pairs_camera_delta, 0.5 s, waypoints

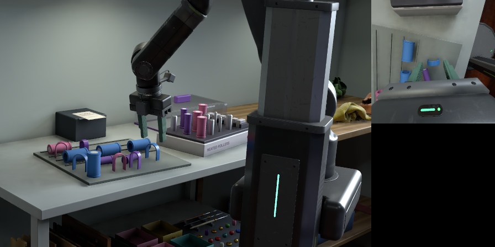R -90 32 1709, 6 92 40, 83 17 -52, 52. Base. Camera 514, 6 -97 -23

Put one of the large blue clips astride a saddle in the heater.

position x=-3 y=+39 z=+8 | base forward=+0 left=+0 turn_left=+0.0
